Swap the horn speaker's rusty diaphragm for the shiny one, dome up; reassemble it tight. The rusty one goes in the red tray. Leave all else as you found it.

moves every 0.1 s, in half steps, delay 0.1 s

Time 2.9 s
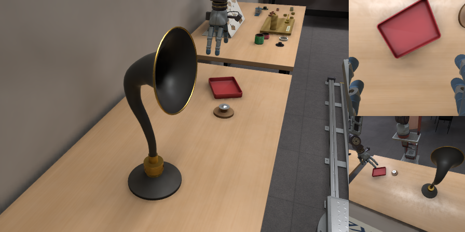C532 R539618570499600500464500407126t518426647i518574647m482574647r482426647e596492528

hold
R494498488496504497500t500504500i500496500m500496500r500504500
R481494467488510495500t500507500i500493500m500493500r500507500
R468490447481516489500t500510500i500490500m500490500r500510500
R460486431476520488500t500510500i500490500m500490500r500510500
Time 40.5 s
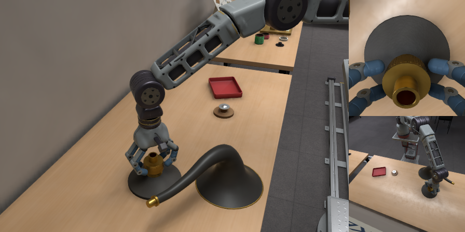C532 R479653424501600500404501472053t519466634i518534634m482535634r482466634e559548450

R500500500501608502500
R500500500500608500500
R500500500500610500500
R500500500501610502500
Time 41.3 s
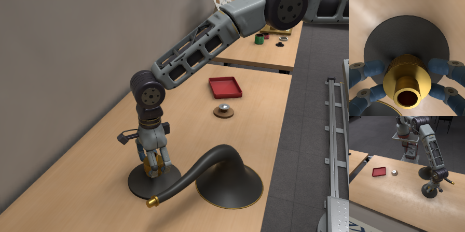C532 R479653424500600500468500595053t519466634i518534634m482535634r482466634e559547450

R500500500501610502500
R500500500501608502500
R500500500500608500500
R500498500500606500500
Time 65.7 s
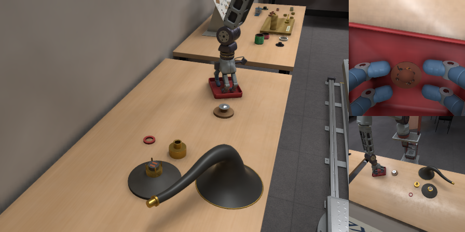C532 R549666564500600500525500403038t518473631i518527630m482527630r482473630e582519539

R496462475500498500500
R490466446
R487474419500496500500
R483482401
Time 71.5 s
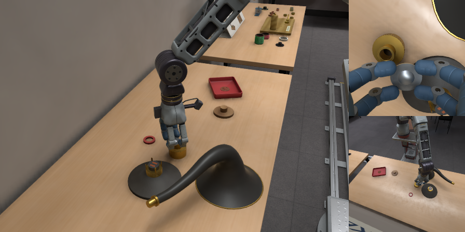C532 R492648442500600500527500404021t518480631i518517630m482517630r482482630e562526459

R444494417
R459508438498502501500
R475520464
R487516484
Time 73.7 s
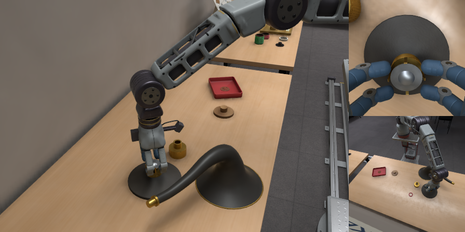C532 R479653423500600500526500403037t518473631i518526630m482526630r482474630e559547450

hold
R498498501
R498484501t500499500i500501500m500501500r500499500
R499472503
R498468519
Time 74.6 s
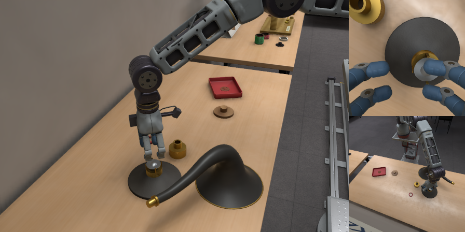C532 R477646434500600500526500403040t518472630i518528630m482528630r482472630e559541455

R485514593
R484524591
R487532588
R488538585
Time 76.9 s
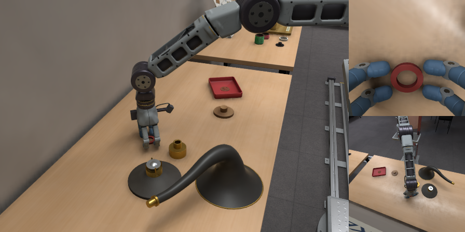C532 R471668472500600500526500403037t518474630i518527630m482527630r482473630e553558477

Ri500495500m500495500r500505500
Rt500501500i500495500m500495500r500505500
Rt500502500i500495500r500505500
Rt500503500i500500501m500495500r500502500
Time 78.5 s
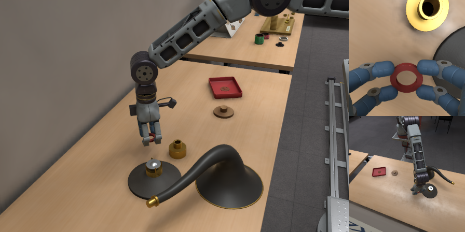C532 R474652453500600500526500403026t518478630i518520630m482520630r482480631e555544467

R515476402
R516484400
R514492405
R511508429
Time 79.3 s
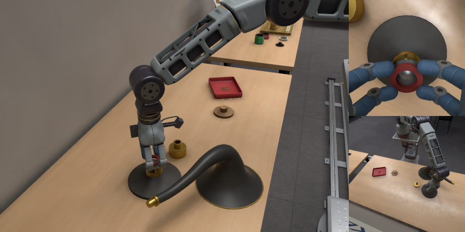C532 R479649423500600500526500403026t518478630i518520630m482520630r482480631e559545450

hold
hold
R501504502
R501506502
R500510500
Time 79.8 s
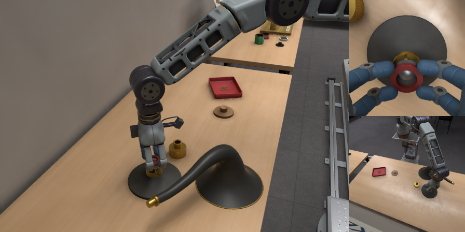C532 R479650424500600500526500403026t518478630i518520630m482520630r482480631e559545450

R500510500
R500510500
R500508500
hold
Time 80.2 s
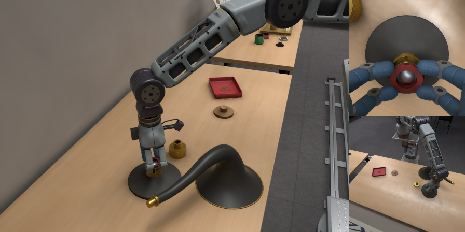C532 R479652424500600500526500403026t518478630i518520630m482520630r482480631e559546450

hold
Rt500502500i500495498
Rt500501500i500497499m500498499r500503499
Rt500499500i500499500m500500501r500501500
Ri500501500m500501500r500499500
Rt500499500
Rt500499500i500502500m500502500r500498500
Rt500498500i500503500m500503500r500498500
Rt500495500i500507500m500507500r500494500
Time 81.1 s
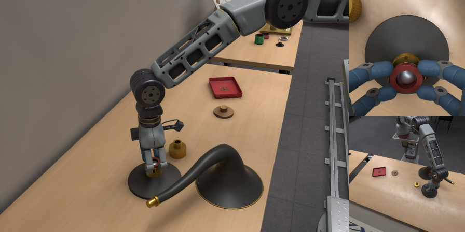C532 R479652424500600500526500403029t518477630i518521630m482520630r482478631e559547450

Rt500496500
Rt500498500i500504500r500496500
hold
R500496500
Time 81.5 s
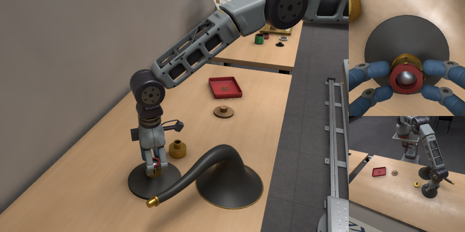C532 R479652424500600500526500403038t518473630i518527630m482527630r482473631e559547450

R500484500t500497500i500503500m500504500r500497500
R501470502t500493503i500507503m500507503r500493503
R505468509500492500500t500492506i500509507m500509507r500491506
R510472520502480499500i500507506m500507506
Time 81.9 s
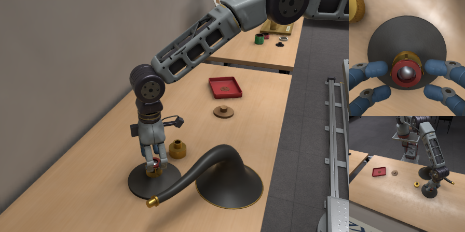C532 R479648424500600500526500404047t518468632i518531632m482531632r482469632e559544450

R521476536502472499500
R529482552500468500500
R535490559500464500500
R535498559500464500500
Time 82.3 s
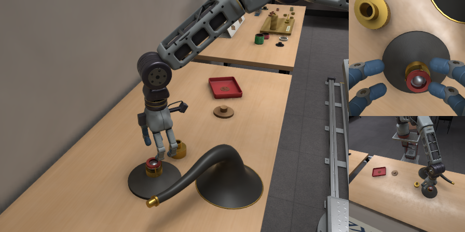C532 R484644433500600500546500411056t518465636i518537637m482537637r482463637e561533454

R534506557500464500500t500499500
R531514556499466498500
R531522556501466497500
R530526554500466500500
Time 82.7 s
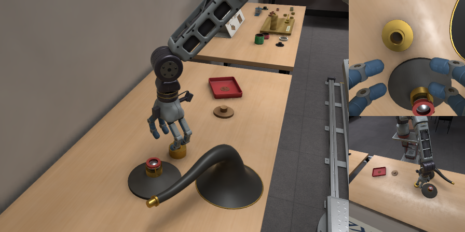C532 R491646445500600500568500427057t518464636i518537637m482537637r482463637e563524460

R525526544500472500500
R518520531500480500500
R511510517502488499500
hold
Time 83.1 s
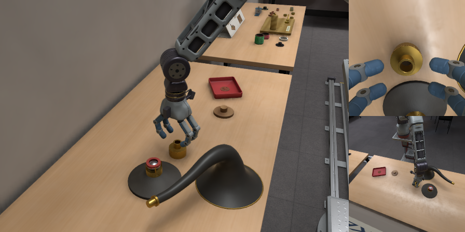C532 R496650454500600500581500441057t518464636i518537637m482537637r482463637e563522466

R500500500500500500500
hold
hold
R500520500
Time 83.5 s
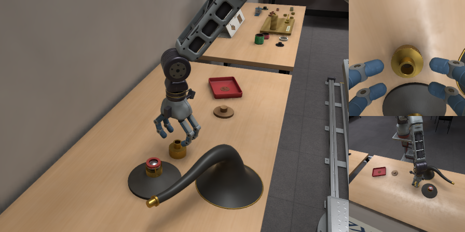C532 R496651454500600500581500441057t518464636i518537637m482537637r482463637e563522466

R501540502
R503554501
R500552500
R500546500
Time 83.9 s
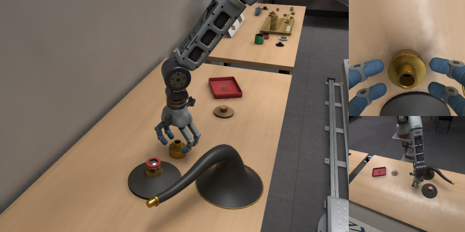C532 R496659454500600500581500441057t518464636i518537637m482537637r482463637e561527465

R500534500
R500518500
hold
hold
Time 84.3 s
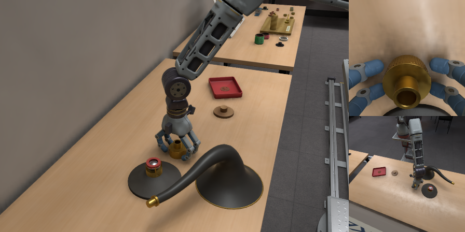C532 R496665454500600500581500441057t518464636i518537637m482537637r482463637e559533465

Rt500502498i500498498m500498498r500502498
Rt500505494i500495494m500495494r500505494
Rm500495494
Ri500496496m500495496r500504496
Ri500496499m500496499r500504499
Rt500501500i500496500m500496500r500504500
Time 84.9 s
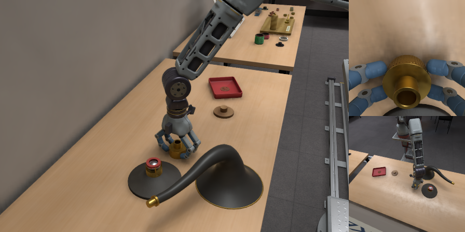C532 R496665454500600500581500441047t518469631i518531631m482531631r482469631e559532465

Rt500502500m500499500
Rt500503500i500500499r500500499
R500498500i500492497m500492497r500508497
R500484500t500511497i500480491m500479491r500520491
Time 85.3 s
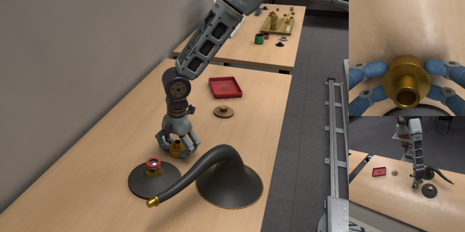C532 R496665454500600500581500441044t518469631i518529631m482530631r482470631e559532465

R499470498500498500500t500518493i500471484m500470484r500529485
R495460491500490500500t500516494i500475487m500474487r500526487
R491458482500480500500t501515494i500477489m500477489r500524489
R481456467500472500500t501513495i500479491m500479491r500522490
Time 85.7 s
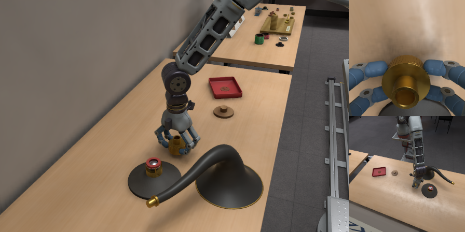C532 R496660453500600500583500444042t518469631i518528630m482529630r482471630e560529465

R472454454500468500500t500512496i500481492m500481492r500520492
R469456448500466500500t500511496i500482493m500483493r500519492
R470460446500464500500t500510496i500483493m500484493r500518493
R468468442500464500500i500484494m500485494r500517494
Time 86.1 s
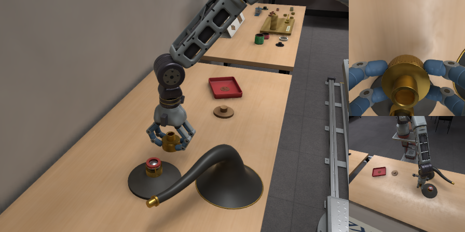C532 R491650445499600500593501464042t519470631i518528630m482528630r482471631e562527461

R466476439500464500500t499509496i500485494r500516494
R463484438500464500500t499508497i500486495m500486495
R464494440500466500500m500487495r500515495
R473502451500474500500t500508497i500487495
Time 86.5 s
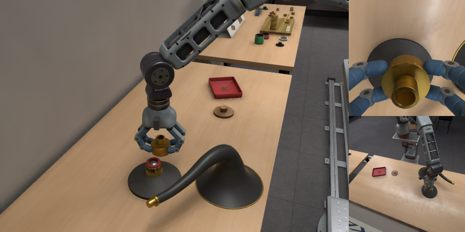C532 R484645432500600500600500491042t518470631i518528631m482528631r482471631e561533454

R480508465500482500500r500514495
R489506483t500507497m500487495
R497504495
Ri500488495m500488495r500513495
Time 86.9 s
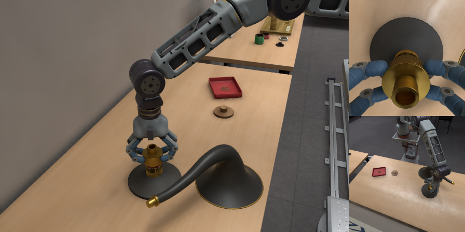C532 R479646424500600500600500505042t519470631i518528631m482528631r482471631e560542450

R500500500
hold
R500506500
R500514500
R500518500
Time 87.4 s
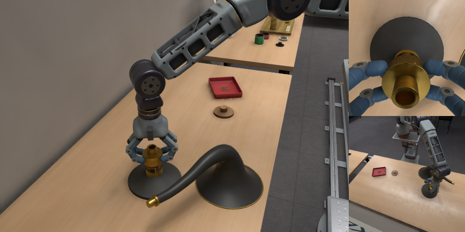C532 R479646424500600500600500505042t519470631i518528631m482528631r482471631e560542450

R500516500
hold
R500502500
hold
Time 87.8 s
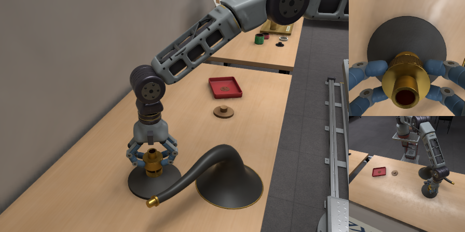C532 R479649424500600500600500505042t519470631i518528631m482528631r482471631e559544450

hold
R500510500
R500518500
R500520500
R500514500500502500500
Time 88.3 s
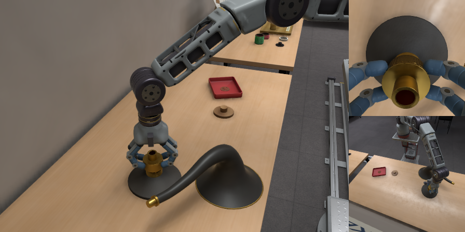C532 R479652424500600500600500505042t519470631i518528631m482528631r482471631e559547450

R500508500500522500500
R500504500500546500500t500507498i500486494m500486494r500514495
R500504500500574500500i500485494m500485494r500515495
R500504500500596500500
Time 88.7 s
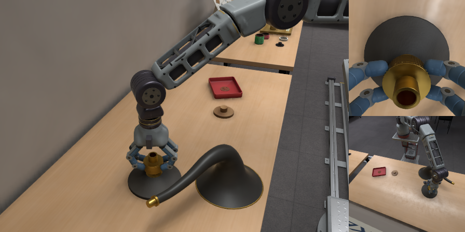C532 R479653424500600500599500488042t519470631i518528631m482529631r482471630e559547450

R500504500500608500500
R500504500500610500500
R500504500500610500500
R500504500500610500500
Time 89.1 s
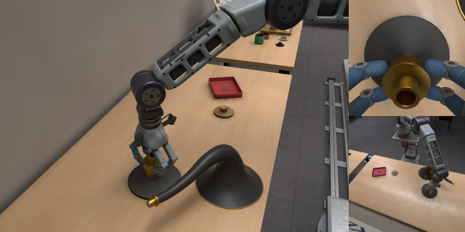C532 R479653424500600500565500424042t519470631i518528631m482529631r482471630e559547450

R500504500501610502500
R500504500501610502500
R500504500498610501500
R500504500498610501500
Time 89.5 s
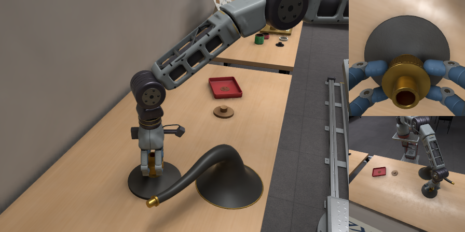C532 R479653423500600501490501400042t519470631i518528630m482528631r482471631e559547450

R501504502500610500500
R501504502500610500500
R501504502500610500500
R501504502501610502500
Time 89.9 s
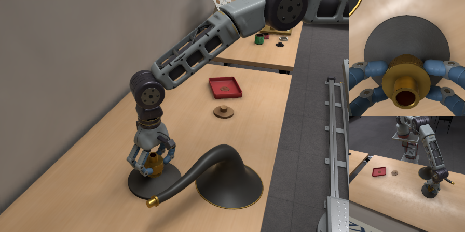C532 R479653423500600500421500438042t519470631i518528630m482528631r482471631e559548450

R501504502501610502500
R503504501501610502500
R502504499500610500500
R502504499501610502500
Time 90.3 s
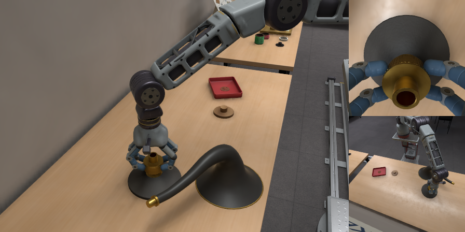C532 R479653424500600500401500514042t519470631i518528630m482529631r482471631e559548450

R503504501501610502500
R502504499501610502500
R502504499501610502500
R502504499501610502500
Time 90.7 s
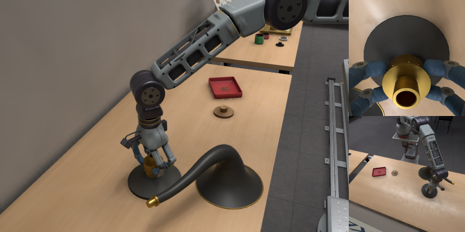C532 R479653424500600500442500581042t519470631i518528631m482529631r482471631e559547450

R502504499500610500500
R502504499500610500500
R502504499503610501500
R502504499503610501500
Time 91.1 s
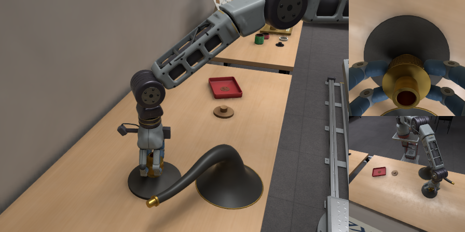C532 R479653424500600499518501598042t519470631i518528631m482529631r482471631e559547450

R501504497500608500500
R499504498500598500500
R500504500502562499500
hold
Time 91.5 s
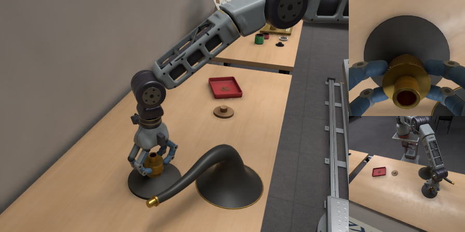C532 R479653424500600499582501558042t519470631i518528631m482529631r482471630e559547450

R499504498500504500500
hold
hold
Rt500505499i500489496m500489495r500511496
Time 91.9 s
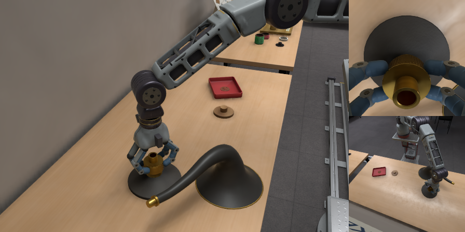C532 R479653424499600500587501549042t519470631i518528631m482529631r482471630e559547450

R500502500t500502500i500496499m500496499r500504499
Rt500499500i500500501m500500501r500500501
R499502498500498500500i500501500m500501500r500499500
R499500498500496500500t500498500i500501500m500501500r500499500
R500502500500492500500i500501500m500501500r500499500
R500502500502476499500t500497502i500503500m500503501r500497502
R500500500502454499500t500497502i500506504m500506504r500495504
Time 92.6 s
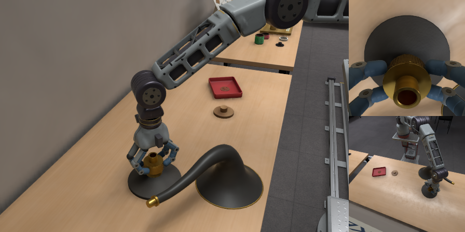C532 R479653424499600500585501552046t519469631i518530631m482530631r482470631e559547450

R500500500499424498500m500505503r500496503
R500498500499402498500i500503502m500502501
R500500500500392500500
R500500500500390500500i500499500m500499500
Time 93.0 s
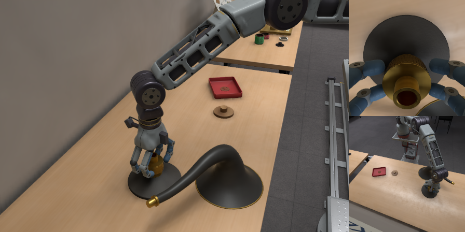C532 R479653424500600500548500588054t519466633i518536635m482535634r482465634e559547450

R500500500500392500500t500500501i500499500
R500500500499392498500
R500498500499390498500
R498502501500390500500
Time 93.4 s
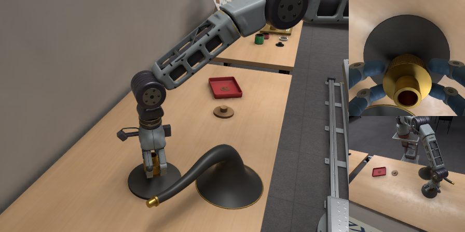C532 R479653423500600500470500595053t519466634i518535634m482535634r482465634e559547450

R500500500500390500500
R500500500499390498500
R500500500499390498500
R500500500500392500500
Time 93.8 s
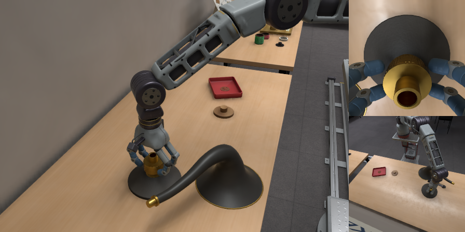C532 R479653424500600500410500543053t519466634i518535634m482534634r482465634e559547450

R500500500500392500500
R500500500500390500500
R500500500499390498500
R500498500499390498500
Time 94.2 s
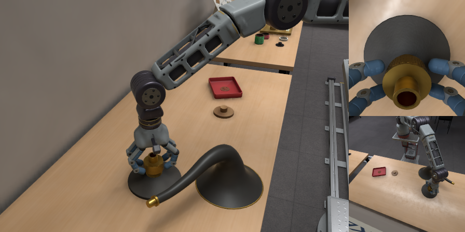C532 R479653424500600500407500464053t519466634i518535634m482534634r482465634e559547450

R500502500500390500500
R500500500500390500500
R500500500500392500500
R500500500500392500500
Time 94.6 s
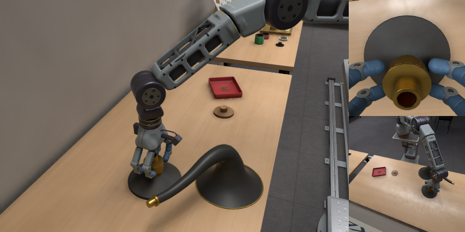C532 R479653424500600500472500404053t519466634i518535634m482534634r482465634e559547450

R500500500500390500500
R500500500502390499500
R500500500502390499500
R500500500500390500500
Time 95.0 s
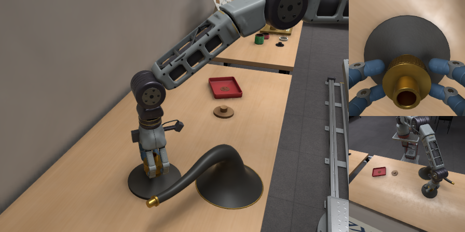C532 R479653424500600500550500414053t519466634i518535634m482534634r482465634e559547450

R500500500499390498500
R500500500499392498500
R500500500500394500500
R500500500500404500500
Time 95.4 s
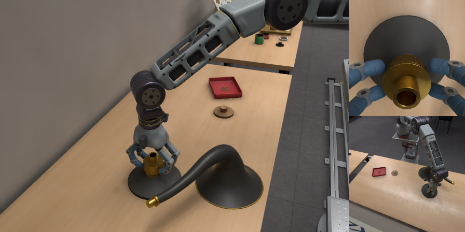C532 R479653424500600500595500467053t519466634i518535634m482534634r482465634e559547450

R500500500500440500500
R500500500500478500500
hold
hold
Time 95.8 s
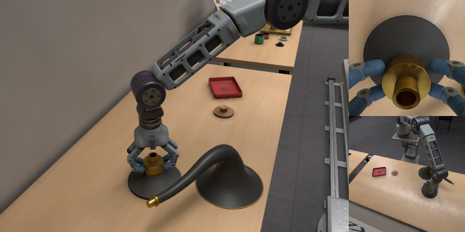C532 R479653424500600500599500513053t519466634i518535634m482534634r482465634e559547450

Rt500502498i500498498m500498498r500502498
Rt500505496i500495496m500495496r500505496
R500500500500502500500t500504497r500505497
R500500500500506500500i500496498m500496498r500504498
R500500500500518500500t500498502i500500499m500500499r500500499
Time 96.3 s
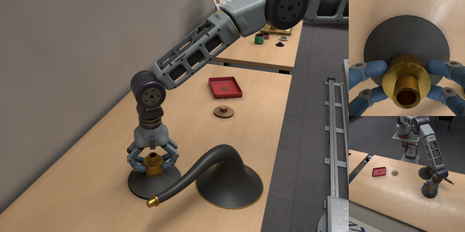C532 R479653424500600500599500512045t519469631i518531631m482530631r482469631e559547450

R500500500500536500500t500507499i500488495m500488495r500512495
R500500500500568500500t500515495i500477489m500477489r500523489
R500500500501596502500t500520492i500472485m500472485r500528485
R500500500501608502500t500516494i500476489m500476489r500525488
